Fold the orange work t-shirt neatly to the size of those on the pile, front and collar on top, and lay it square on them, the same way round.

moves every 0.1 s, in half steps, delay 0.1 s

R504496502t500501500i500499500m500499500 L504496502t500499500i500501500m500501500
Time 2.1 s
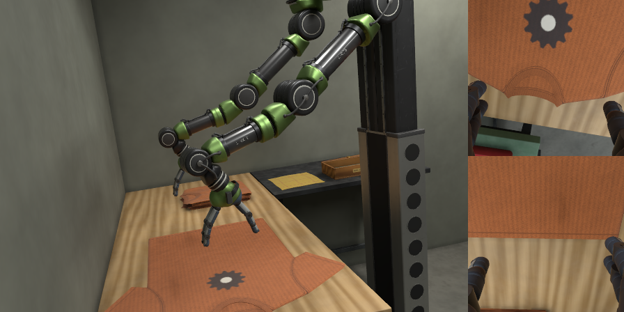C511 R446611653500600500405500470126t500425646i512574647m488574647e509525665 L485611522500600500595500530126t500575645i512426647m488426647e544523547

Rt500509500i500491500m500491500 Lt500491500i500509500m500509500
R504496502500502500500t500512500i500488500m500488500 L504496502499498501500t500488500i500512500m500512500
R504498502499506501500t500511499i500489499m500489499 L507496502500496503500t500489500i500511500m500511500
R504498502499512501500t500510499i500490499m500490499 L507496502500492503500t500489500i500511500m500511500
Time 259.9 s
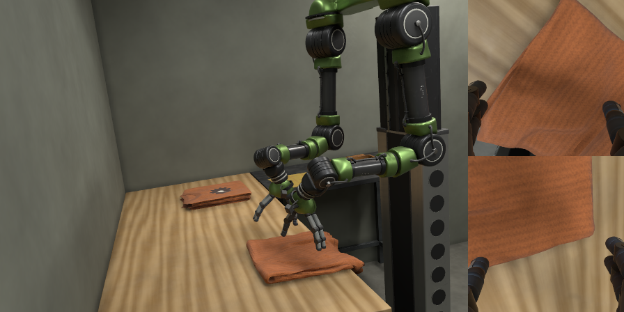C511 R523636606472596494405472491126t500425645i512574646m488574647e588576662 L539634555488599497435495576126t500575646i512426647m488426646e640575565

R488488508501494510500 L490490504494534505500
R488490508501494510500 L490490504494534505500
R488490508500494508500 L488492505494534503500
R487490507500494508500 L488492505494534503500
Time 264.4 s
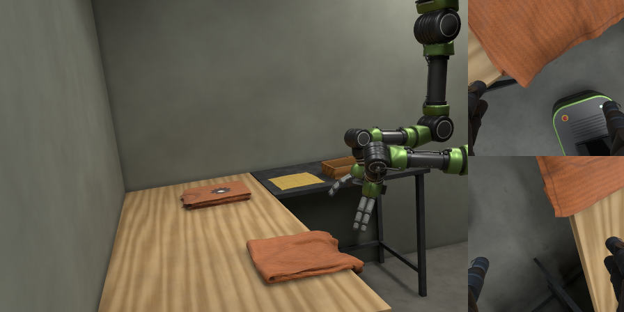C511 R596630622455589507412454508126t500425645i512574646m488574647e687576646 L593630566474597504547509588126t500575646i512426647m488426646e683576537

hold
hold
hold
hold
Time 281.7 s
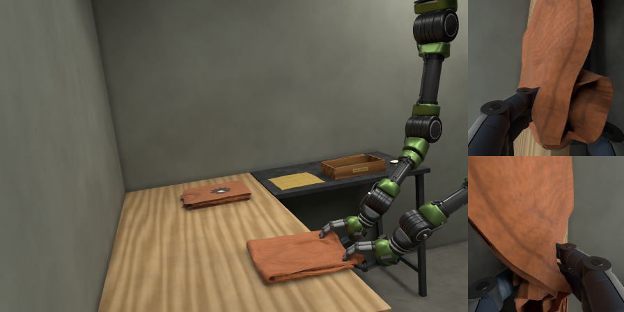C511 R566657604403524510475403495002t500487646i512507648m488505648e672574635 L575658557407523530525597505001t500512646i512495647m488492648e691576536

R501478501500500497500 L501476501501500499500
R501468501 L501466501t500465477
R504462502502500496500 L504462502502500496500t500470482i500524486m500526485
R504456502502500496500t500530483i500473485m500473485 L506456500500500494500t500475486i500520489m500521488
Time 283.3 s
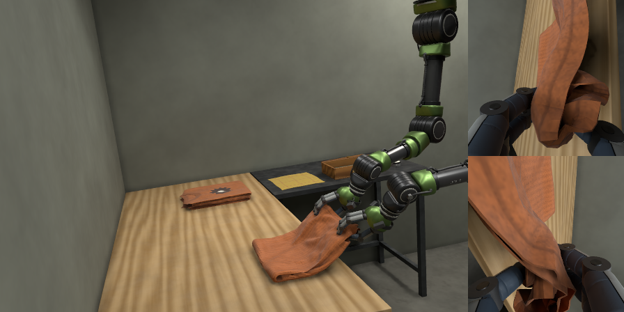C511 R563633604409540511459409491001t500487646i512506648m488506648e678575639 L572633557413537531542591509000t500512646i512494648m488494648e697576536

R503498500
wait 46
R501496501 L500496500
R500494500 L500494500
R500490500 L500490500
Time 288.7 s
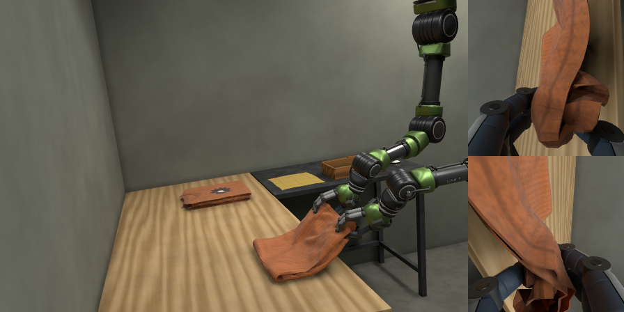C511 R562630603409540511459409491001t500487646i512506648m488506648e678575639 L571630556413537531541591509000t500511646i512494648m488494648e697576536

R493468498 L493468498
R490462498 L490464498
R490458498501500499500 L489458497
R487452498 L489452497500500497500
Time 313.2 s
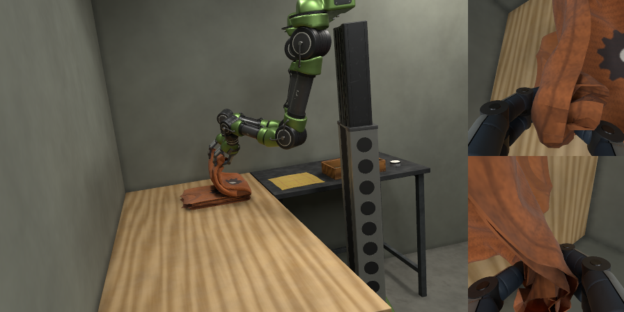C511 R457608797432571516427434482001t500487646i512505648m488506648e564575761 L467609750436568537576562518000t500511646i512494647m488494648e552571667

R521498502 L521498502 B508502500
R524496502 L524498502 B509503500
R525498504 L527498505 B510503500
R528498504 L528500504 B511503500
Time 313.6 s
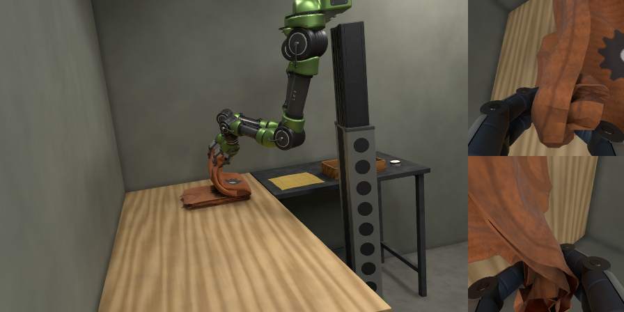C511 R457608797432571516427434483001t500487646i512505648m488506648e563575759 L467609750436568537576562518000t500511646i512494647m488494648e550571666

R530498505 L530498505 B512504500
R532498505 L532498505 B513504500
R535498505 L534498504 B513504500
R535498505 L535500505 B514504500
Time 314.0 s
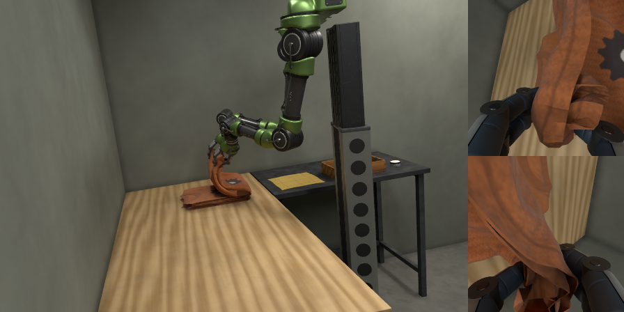C511 R457608797432571516427434483001t500487646i512505648m488506648e562576757 L467609750436568537576562518000t500511646i512494647m488494648e547572664

R539498507 L538498508 B515504500
R539498507 L539498507 B515504500
R539498507 L539498507 B515505500
R539498507 L542498507 B516505500
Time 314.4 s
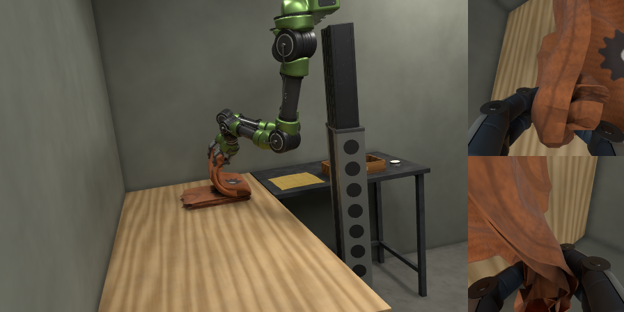C511 R457608797432571516427434483001t500487646i512505648m488506648e561576754 L467609750436568537576562518000t500511646i512494647m488494648e544573661

R542498507 L542498507 B517505500
R541498508 L542500507 B516505500
R541498508 L539498507 B516505500
R542498507 L541498508 B516505500
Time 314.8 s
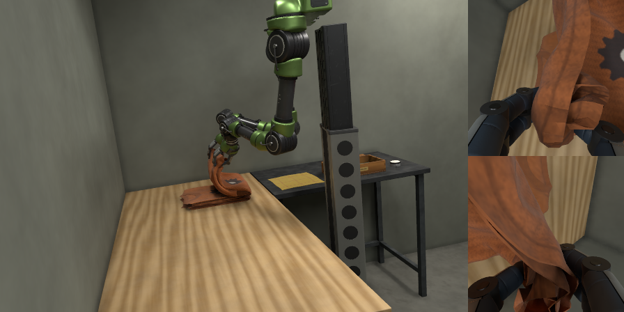C511 R457608797432571516427434483001t500487646i512505648m488506648e559576750 L467609750436568537576562518000t500511646i512494647m488494648e540574658

R542498507500502500500 L542498507 B516505500
R539498507 L541498508 B516504500
R538498506 L539498507 B516504500
R537498507 L537498507 B515504500
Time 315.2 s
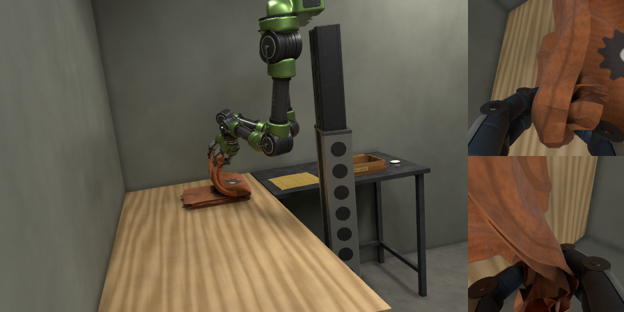C511 R457608797432571517427434483001t500487646i512505648m488506648e557576746 L467609750436568537576562518000t500511646i512494647m488494648e535574655

R537498507 L537500507 B514505500
R537498507 L537498504 B514504500
R535498505 L535498505 B513504500
R532498505 L532498505 B512503500
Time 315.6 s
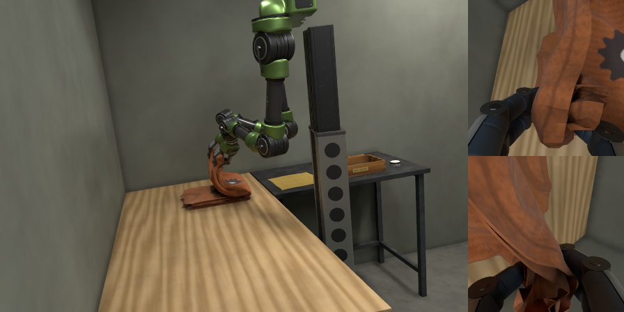C511 R457608797432571517427434483001t500487646i512505648m488506648e554576741 L467609750436568537576562518000t500511646i512494647m488494648e531575652

R530498505 L530498505 B511503500
R527498505 L528498504 B510503500
R525498504 L525500504 B509503500
R524498502 L523500504 B508503500
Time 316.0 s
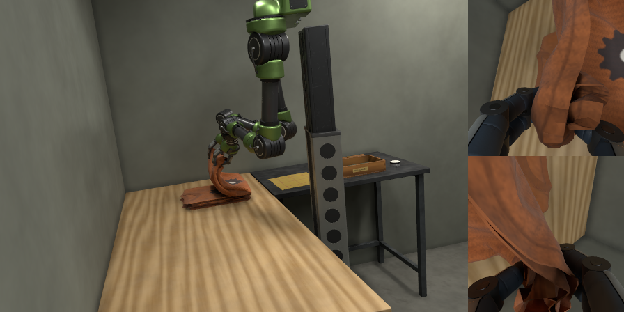C511 R457608797432571517427434483001t500487646i512505648m488506648e552575738 L467609750436568537576562518000t500511646i512494647m488494648e527575650

R521498502 L520498501 B507502501
R517498501 L517498501 B506502500
R514498500 L514498500 B505501500
R511498500 L513498502 B504501500
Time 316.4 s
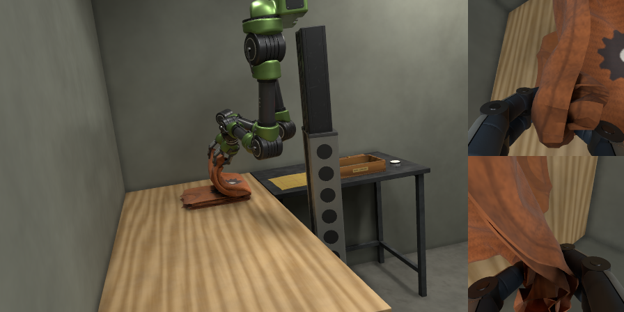C511 R457608797432571517427434483001t500487646i512505648m488506648e551575735 L467609749436568537576562518000t500511646i512494647m488494648e525575649

hold
R506498500 B501501500
R504498499
hold
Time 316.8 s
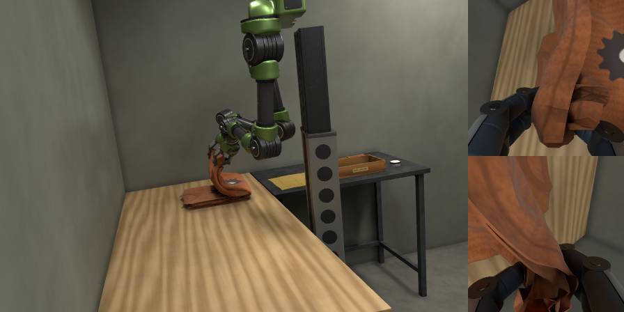C511 R457608797432571517427434483001t500487646i512505648m488506648e550575734 L467609750436568537576562518000t500511646i512494647m488494648e524575648

hold
L501500499
hold
hold
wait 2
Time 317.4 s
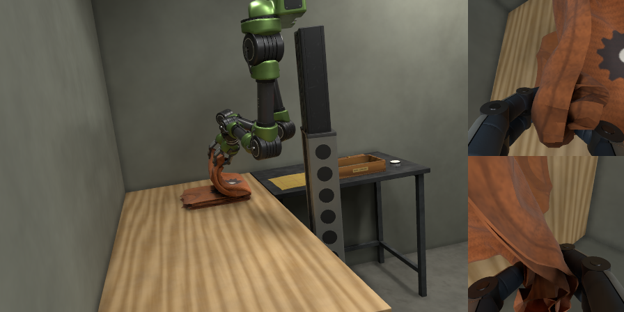C511 R457608797432571517427434483001t500487646i512505648m488506648e550575734 L467609750436568537576562518000t500511646i512494647m488494648e524575648

R500500497 L500500497
R497502497 L497502497
R490504495500500497500 L490506495500500497500
R486508494502500496500 L486508494502500496500
R480512494503500494500 L480514494502500493500
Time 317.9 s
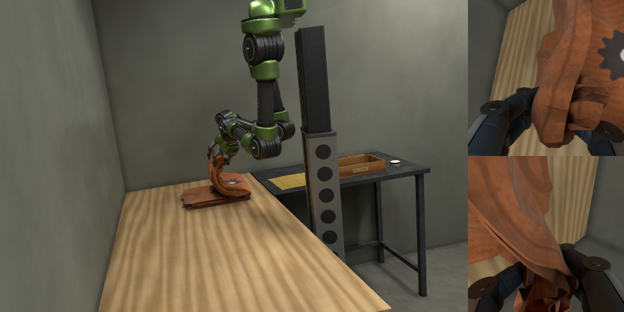C511 R456609796432572517426435483001t500487646i512505648m488506648e549575734 L466610749437568537577561518000t500511646i512494647m488494648e523575649

R476518492502500493500 L476518492503500492500
R471522492502500490500 L471522492503500489500
R466524490502500487500 L466524490505500487500
R465526489503500486500 L465526489505500485500
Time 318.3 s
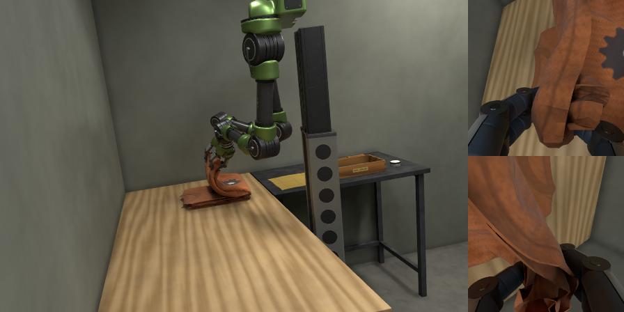C511 R452613795436575518423439482001t500487646i512505648m488506648e547576738 L461613748441571538580556519000t500511646i512494647m488494647e522575649

R465528489505500485500 L465528489503500483500
R466528490505500482500 L465528489503500483500
R466528490505500482500 L466530490505500482500
R466528490504500480500 L466530490506500480500
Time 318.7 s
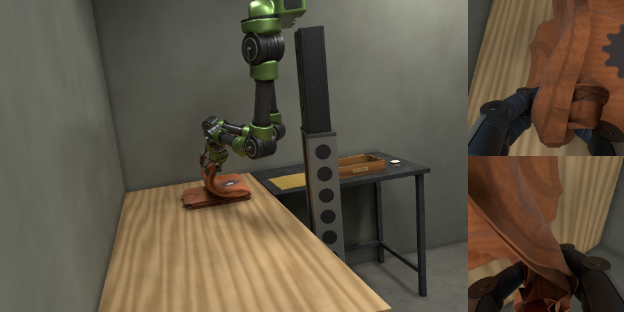C511 R445618794444581520417447481001t500487646i512505648m488506648e540576742 L455619747449576539586547520000t500511646i512495647m488494647e519574651

R466528490504500480500 L466530490505500479500
R468528492505500479500 L468530489505500479500
R468530492505498479500 L468530492505500476500
R468532492505498476500 L469534490507500475500
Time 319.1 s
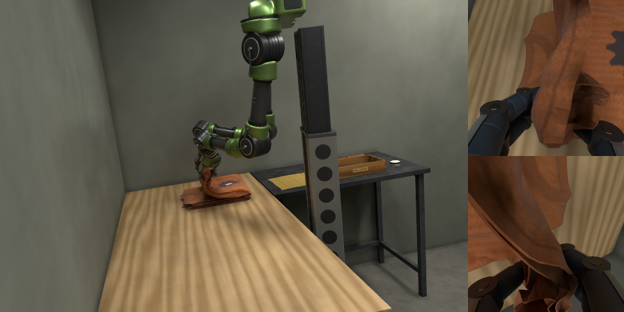C511 R439624793455586522411459480001t500487646i512505648m488506648e530576747 L449625746459581542591535522000t500511646i512495647m488494647e514573653

R468532492505500473500 L468532492507500472500
R469532490507500472500 L469534490507500472500
R471532492508500471500 L471532492507500472500
R472532493508500468500 L473534492507500472500
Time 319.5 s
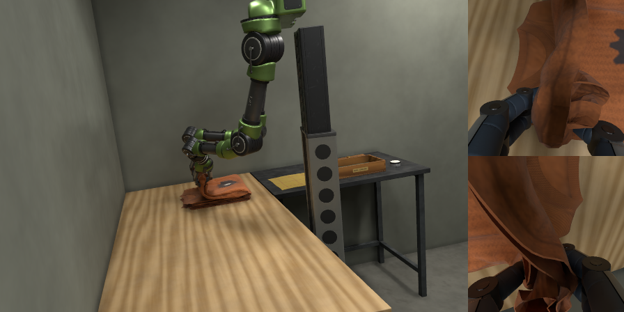C511 R433631792469592525406475478001t500487646i512505648m488506648e518575750 L443631745473585545596518522000t500511646i512495647m488495647e506570657

R473530492508500468500 L475532493508500471500
R475530493508500468500 L475532493508500471500
R478530494508500468500 L478530494507498472500m500515493
R482526495508500468500 L482526495505498473500
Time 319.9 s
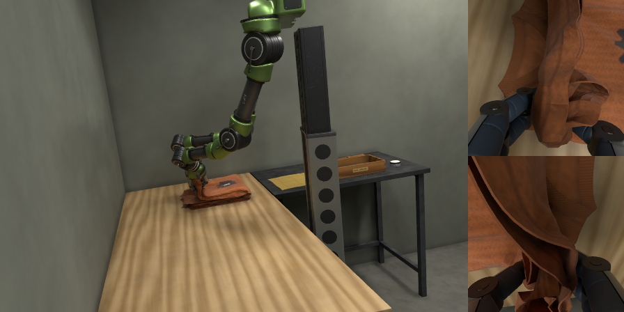C511 R429637791488595530403495477001t500487646i512505648m488505648e504571752 L438638744489586549597499523000t500511646i512495647m488495647e495565661

R485522495507500469500 L485524495505500476500
R486518497505500473500 L487520495505500479500
R490514495505500479500 L492516494503500483500
R496510496503500486500 L496510496503500489500
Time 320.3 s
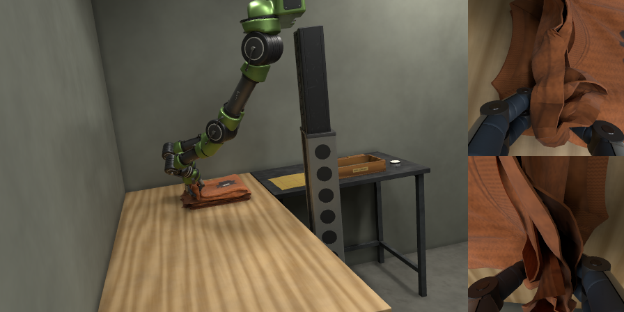C511 R426641791506594534404514478001t500487646i512505648m488505648e487563753 L435642744502585552596484523000t500511646i512495647m488495647e482557667

R500504497502500490500 L499504496502500493500
hold
hold
hold
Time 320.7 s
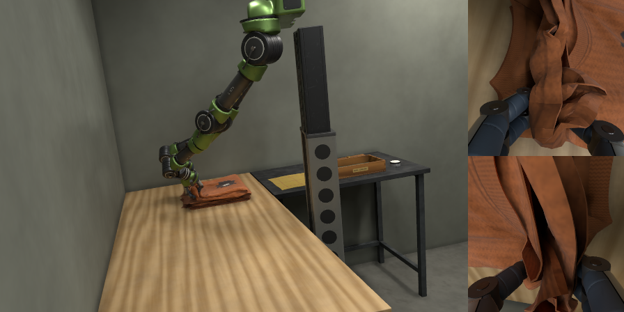C511 R425643791512593535405520478001t500487646i512505648m488505648e480557754 L434643744505585553595480523000t500511646i512495647m488495647e472546672

hold
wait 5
Rt500517492i500487493m500486493 Lt500484493i500512494m500512494
R501500499t500505496i500501497m500500496 Lt500497497i500499497m500499497
Rt500491499i500516499m500515498 Lt500511499i500485499m500485499
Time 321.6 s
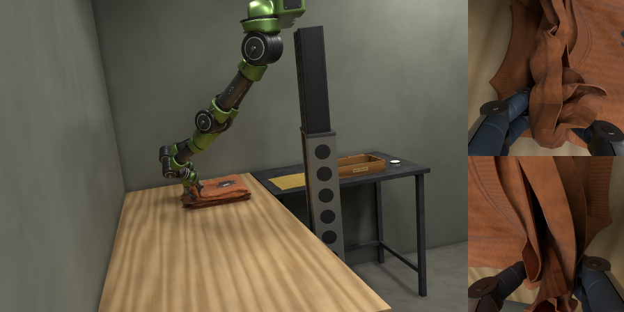C511 R425643791512593535405520478002t500487646i512505648m488506648e479557754 L435643743505585553595480523000t500511646i512494647m488494647e472546672

Rt500486500i500520499m500520499 L504496496500500503500t500516500i500481499m500481499
Rt500485501i500519500m500519500 Lt500517501i500481500m500481500
R503498497500500503500t500492500i500510500m500510500 L504498496500500503500t500509501i500490501m500490501
R502496496t500498500i500503500m500503500 L503496497500500503500t500502500m500496500
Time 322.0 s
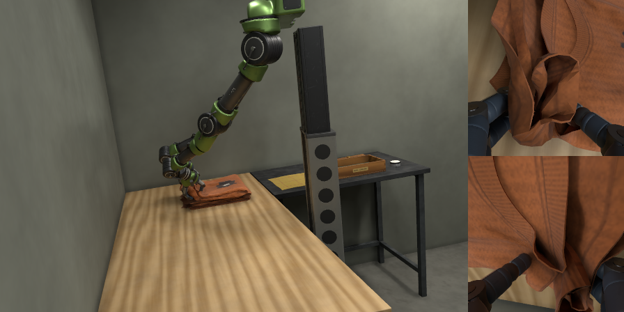C511 R425643791512593535405520478035t500473645i512525646m488525646e479557754 L435644743505585553595481523034t500527645i512475646m488475646e475549671

R500498497500500503500 L501496499500500506500
R497498497500500503500 L500498497500500506500t500499500i500501500
R497500497498500504500 L499498496500500506500
R497498497500500506500 L496498496498500507500
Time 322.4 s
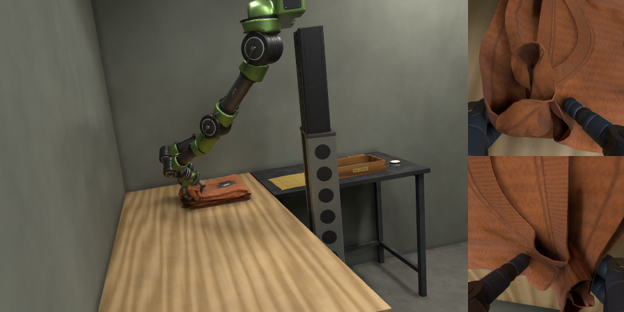C511 R424643790510593535404518478036t500473645i512526646m488526646e480557754 L434644743502585552596483523037t500527645i512473647m488473646e477551670

R496500496498500507500 L495500494498500507500m500501500
R493500496498500507500 L493500496498500507500
R490500495500500508500 L492500494498500507500
R489500497500500508500 L489500494498500507500
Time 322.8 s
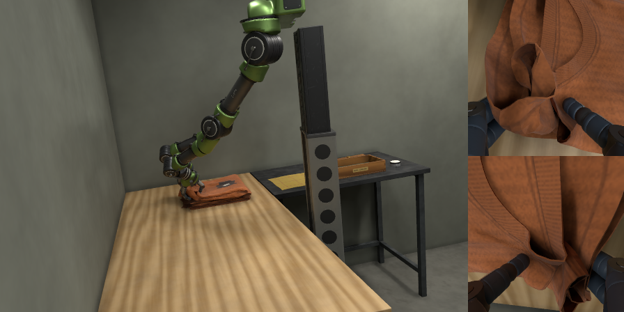C511 R423643790506594534404514478036t500473645i512526646m488526646e481558754 L433644743499586551597487523036t500527645i512474647m488474646e478552669

R490500495498500510500 L489500494497500508500
R489500494497500508500 L487498495498500510500
R487498495497500508500 L487498495498500510500
R485496495498500510500 L486498494498500510500
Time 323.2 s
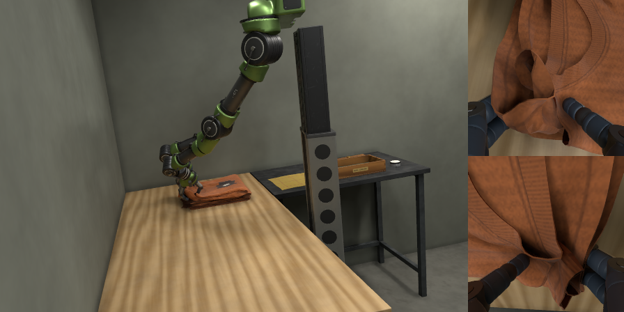C511 R420644789501595533403509478036t500473645i512526646m488526646e481559754 L430645742494586550597493523036t500527645i512474647m488474646e478553669

R483498494498500510500 L485498492498500510500
R483500494500500508500 L482498492498500510500
R482498492498500507500 L482498492498500507500
R483498494498500507500 L482498492498500507500
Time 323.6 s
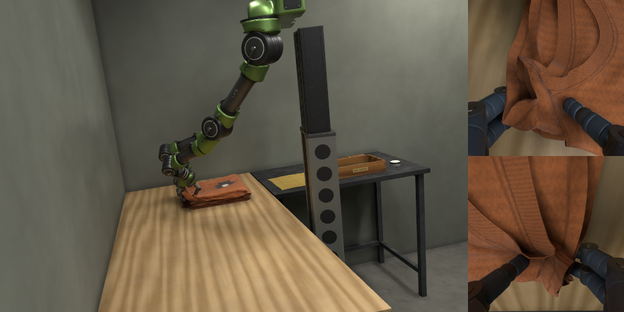C511 R417644789496595532403504478036t500473645i512526646m488526646e481559754 L427645742490586549597499523036t500528645i512474647m488474646e478553669

R483498494497500508500 L485498492498500507500t500499500
R485498495500500508500 L486498494498500507500
R483496494500500508500 L485496495498500507500
R483496494498500507500 L483496494498500507500
